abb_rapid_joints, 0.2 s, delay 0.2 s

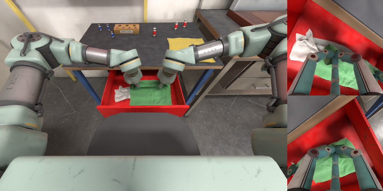R joints 105 29 -114 120 -136 83 43, 509 -121 739, 39 0 -92, -80 -50 -34, 3, tips 0 -9 144, 7 5 143, -8 6 143. L joints 94 22 -100 115 -144 98 36, 509 46 738, 39 0 -92, 80 -50 34, 0, tips 0 7 144, 10 -6 144, -5 -3 143. Torso joints 161. Base. Head 0 55. Camera 106 -9 1186, 56 1 -83, 0 -100 -1
T_ROB_R: MoveAbsJ [104.8,29.5,-114.4,120.3,-136.5,83.2,42.7], vmax, fine, tool0;
T_ROB_R: g_MoveTo 2.6;
T_ROB_R: Set_thumb [0.0,-9.0,144.5];
T_ROB_R: Set_index [7.4,4.6,143.1];
T_ROB_R: Set_middle [-8.4,5.7,143.2];
T_ROB_L: MoveAbsJ [94.0,22.5,-100.3,115.3,-144.1,98.2,36.4], vmax, fine, tool0;
T_ROB_L: g_MoveTo 0.1;
T_ROB_L: Set_thumb [0.0,6.9,144.2];
T_ROB_L: Set_index [10.2,-5.9,143.5];
T_ROB_L: Set_middle [-4.8,-2.6,143.0];
Set_torso [161.3];
Set_base [0.0,0.0,0.0];
Set_head [-0.1,55.1];

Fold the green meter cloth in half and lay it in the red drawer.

T_ROB_R: MoveAbsJ [102.2,28.8,-117.5,121.8,-151.8,84.1,50.1], vmax, fine, tool0;
T_ROB_R: g_MoveTo 0.0;
T_ROB_R: Set_thumb [0.0,1.8,138.7];
T_ROB_R: Set_index [-3.6,-2.1,135.2];
T_ROB_R: Set_middle [2.3,-1.2,135.6];
T_ROB_L: MoveAbsJ [92.6,21.7,-104.7,116.7,-156.9,97.3,42.2], vmax, fine, tool0;
T_ROB_L: g_MoveTo 0.0;
T_ROB_L: Set_thumb [0.0,-3.7,138.2];
T_ROB_L: Set_index [-2.8,1.1,135.5];
T_ROB_L: Set_middle [7.2,4.3,134.8];
Set_base [-0.1,0.0,0.0];
